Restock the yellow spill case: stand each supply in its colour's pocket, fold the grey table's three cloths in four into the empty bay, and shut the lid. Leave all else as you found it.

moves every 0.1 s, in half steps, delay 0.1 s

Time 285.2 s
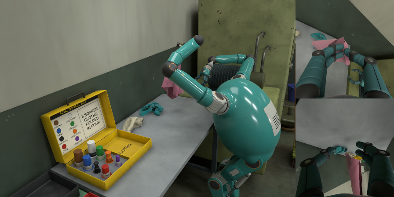C522 R593654711445577468547497412056t500463645i512536646m488536647e700611726 L544586661450557565537447576000t500506641i512490645m488490645e525583576

hold
hold
hold
hold
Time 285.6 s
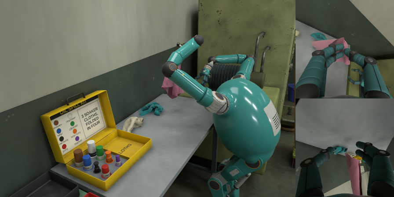C522 R593654711445577468547497412056t500463645i512536646m488536647e700611726 L544586661450557565537447576000t500506641i512490645m488490645e525583576

hold
hold
hold
hold
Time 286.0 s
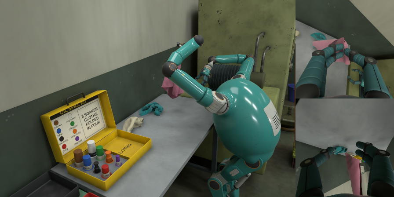C522 R593654711445577468547497412056t500463645i512536646m488536647e700611726 L544586661450557565537447576000t500506641i512490645m488490645e525583576

hold
R495498494500500503500 L497500500500498500500
R489498489500502503500 L493500498501496502500
R484496482498502504500 L488500497501492502500
R480494478498504507500 L483500495501490502500
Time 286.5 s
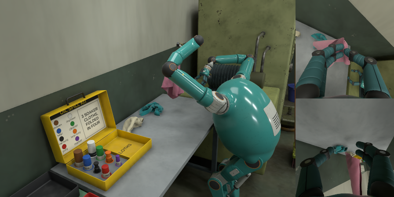C522 R590653708442575468546498411056t500463645i512536646m488536647e699612726 L542586661447557563534447577000t500506641i512490645m488490645e525583576

R473494473496506508500 L481500495501490502500
R470494468497506510500 L478498495503488500500
R468494466497506510500 L476498496503486500500
R468492466497506510500 L476500496504486502500
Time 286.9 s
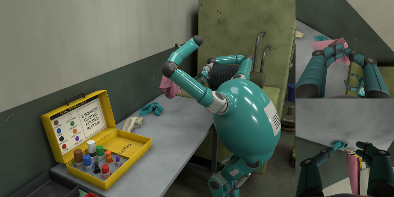C522 R584652702437571469543499410056t500463645i512536646m488536647e696613729 L538585659442556559528446579000t500506641i512490645m488490645e525583575

R468492466497506510500 L478500495502488503500
R470494468497506510500 L478500495502488503500
R468494466495506509500 L476498496504486502500
R468494466495504509500t500501500i500499500m500499500 L476500496503486500500
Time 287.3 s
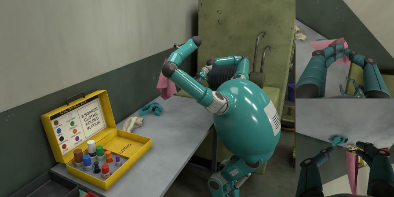C522 R577650695430565470539499408056t500463645i512536646m488536647e690615732 L532585658435553554522444580000t500506641i512490645m488490645e525583575

R468494466497504510500 L478500495501488502500
R470494468497506510500e463506514 L479500496502488503500
R468496466497506510500e460502514 L478500495502486503500
R467498468497506510500m500499500 L478500495503486500500
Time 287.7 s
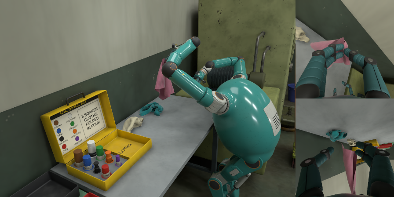C522 R570648687425560472535500406054t500464645i512535646m488535647e681616736 L527585657429551548514443581000t500506641i512490645m488490645e525583575

R468498466496506508500 L476498496503488500500
R468498466498504507500 L476500496502488503500
R467498468498504507500 L476500496502486503500
R467498468498504507500 L476500496503486500500
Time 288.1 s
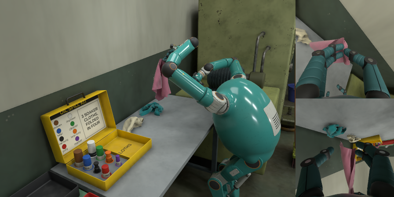C522 R561648679420554473532500405054t500464645i512535646m488534647e669619739 L521585656423549541506441581000t500506641i512490645m488490645e525583576

R467498468499504508500t500501500 L478498495503488500500
R467500468499504508500 L478500495502488503500
R467502468498504507500 L476500496502488503500
R467500468498504507500 L478500497503488500500
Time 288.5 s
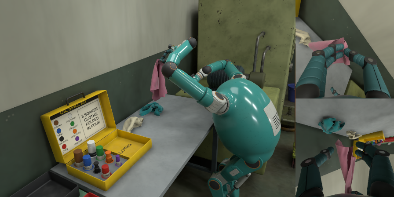C522 R555648673417550475529500404053t500465645i512535646m488534647e655624741 L517585655420548536500440580000t500506641i512490645m488490645e524584576

R467500468498504507500t500504500i500497500m500497500 L476500496504486502500
R468500466498504507500t500501500i500499500m500499500 L478500495502486503500
R468502466498504507500 L478498495501488502500
R467502468498506507500 L478498495501488502500
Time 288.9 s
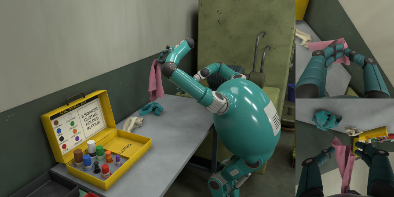C522 R547648665414545476527500404050t500466645i512534646m488533647e641629740 L512585654416546528493439579000t500506641i512490645m488490645e524584577

R467502468499506508500 L476500496502486503500
R468500469499504508500 L476500496504488502500
R473500473498502507500i500499500 L482500496503490500500e503496500
R477500477498502504500 L485498497501490502500
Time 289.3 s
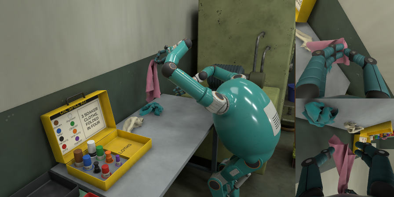C522 R540648658411540478524500403051t500466645i512534646m488533647e628633736 L506585652413545521486437577000t500506641i512490645m488490645e525584578

R484500482498502504500 L490498497501494502500
R489500489 L492500499501496502500
hold
hold
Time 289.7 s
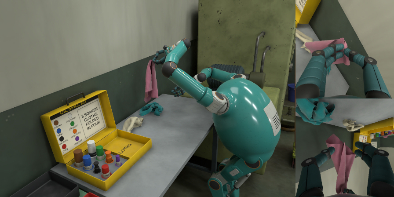C522 R537648656410538479523499403051t500466645i512533646m488533647e624635734 L505584652412544518484436576000t500506641i512490645m488490645e525584578

hold
hold
hold
hold
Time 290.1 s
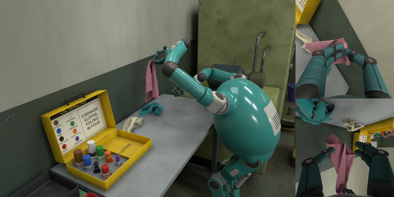C522 R538648656410538479523500403051t500466645i512533646m488533647e624635734 L505584652412544518484436576000t500506641i512490645m488490645e525584578

hold
hold
hold
hold
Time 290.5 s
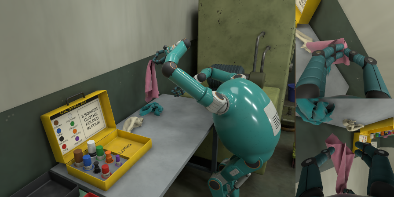C522 R538648656410538479523500403051t500466645i512533646m488533647e624635734 L505584652412544519484436576000t500506641i512490645m488490645e525584578

hold
hold
hold
hold
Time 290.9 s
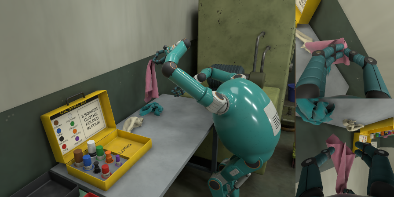C522 R538648656410538479523500403051t500466645i512533646m488533647e624635734 L505584652412544519484436576000t500506641i512490645m488490645e525584578

hold
hold
hold
hold
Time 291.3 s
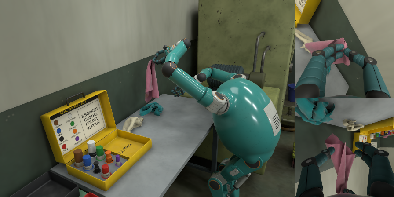C522 R538648656410538479523500403051t500466645i512533646m488533647e624635734 L505584652412544519484436576000t500506641i512490645m488490645e525584578

hold
hold
hold
hold
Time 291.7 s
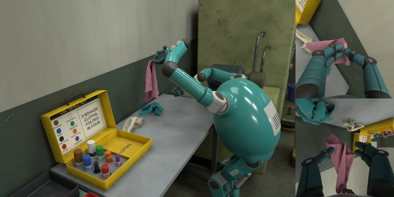C522 R538648656410538479523500403051t500466645i512533646m488533647e624635734 L505584652412544519484436576000t500506641i512490645m488490645e525584578

hold
hold
hold
hold
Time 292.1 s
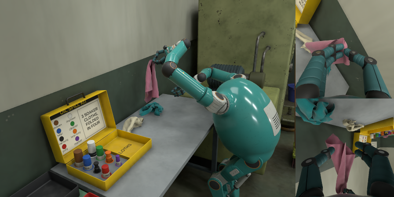C522 R538648656410538479523500403051t500466645i512533646m488533647e624635734 L505584652412544519484436576000t500506641i512490645m488490645e525584578

hold
R494500499t500501500m500499500
R488500497500502500500t500505499i500496499m500496499
R481500495t500502500i500498500m500498500
R475500494500502500500t500507499i500494499m500494499
R469498494500502500500t500501501i500498501m500498501
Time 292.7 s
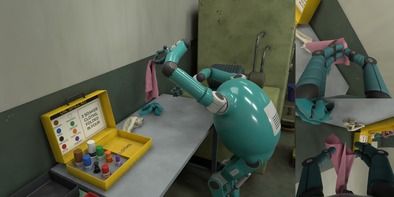C522 R534648655410538480522500402045t500469645i512531646m488531646e620636733 L505584652412544518484436576000t500506641i512490645m488490645e525584578

R467498493t500506499i500495499m500495499
R465498492500502500500t500501501i500499501m500499501
R465498492500504500500t500506499i500496499m500495499
R465500492t500501501i500498501m500498501e474494483
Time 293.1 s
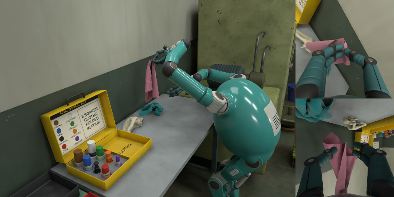C522 R527647653410538481520500402037t500473645i512527646m488527646e614636729 L505584652412544518484436576000t500506641i512490645m488490645e525584578

R464500493501502502500t500506499i500495499m500495499
R464498493501504502500t500501501i500498501m500498501 L500500500
R465498492t500507498i500495499m500494499
R465500492t500514495i500489497m500488497
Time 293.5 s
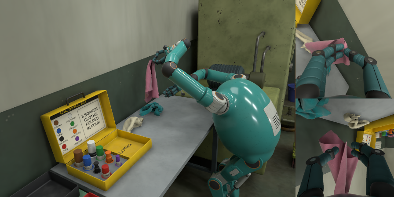C522 R519647652409538484518500402029t500477645i512523646m488523647e609635725 L505584652412544518484436576000t500506641i512490645m488490645e525584578

R464502493t500499500i500501500m500499500
R464502493t500494502i500503501m500504501
R465502494i500505502
R471502495
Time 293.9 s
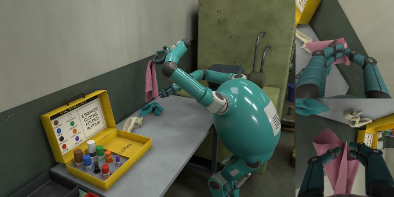C522 R511648650409538484518500402025t500479644i512521646m488520646e604636721 L505585652412544518484436576000t500506641i512490645m488490645e525584578

R476500496
R483500498
R489500499
hold
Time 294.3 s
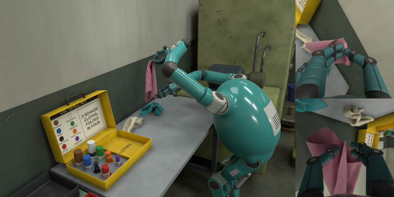C522 R506648650409538484518500402028t500477645i512522647m488522646e602636720 L505585652412544518484436576000t500506641i512490645m488490645e525584578

R499500498
hold
hold
hold
